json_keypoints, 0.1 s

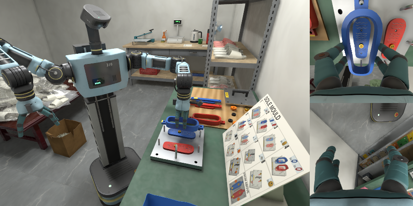R 303 -361 197, 0 0 -100, 0 100 0, 112, tips 19 -66 131, 19 66 131, -19 66 131, -19 -66 131. L 537 232 112, 0 1 -100, 64 -76 -1, 69, tips 18 42 131, 19 -43 131, -19 -41 131, -19 40 131. Base. Camera 1052 -256 603, -74 47 -48, 55 83 -3
{"right": {"points": [303.2, -360.7, 317.0, 302.8, -426.5, 197.0, 303.0, -294.8, 197.0], "thumb": [18.6, -65.8, 131.2], "index": [18.6, 65.7, 131.2], "middle": [-18.6, 65.7, 131.2], "ring": [-18.6, -65.7, 131.2]}, "left": {"points": [537.4, 231.5, 232.2, 565.9, 198.2, 111.9, 508.3, 266.5, 112.5], "thumb": [18.5, 42.2, 130.9], "index": [18.6, -43.3, 131.5], "middle": [-18.6, -41.1, 131.5], "ring": [-18.6, 39.9, 131.5]}, "base": [0.0, 0.0, 0.000]}

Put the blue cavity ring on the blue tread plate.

{"right": {"points": [302.7, -360.5, 317.0, 302.5, -426.4, 197.1, 302.7, -294.7, 197.0]}, "left": {"points": [537.3, 231.6, 227.8, 561.6, 203.7, 107.7, 513.6, 260.5, 107.8], "thumb": [18.5, 15.6, 126.3], "index": [18.6, -1.0, 120.4], "middle": [-18.6, -2.0, 121.4], "ring": [-18.6, 1.2, 121.3]}, "base": [-0.1, 0.2, 0.000]}
